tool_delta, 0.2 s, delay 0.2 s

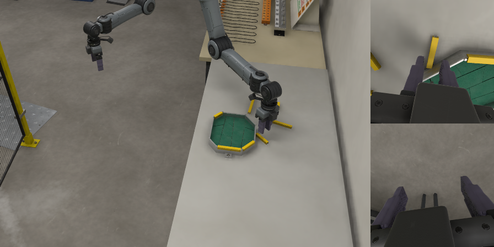R -473 1242 1909, 0 100 0, -46 0 89, 94. L 362 1231 1371, 0 100 0, -82 -1 -57, 29. Base. Camera 1301, 0 66 75, 100 -1 0

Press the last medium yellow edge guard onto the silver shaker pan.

R500500500 L501501529501501501500 B500500500
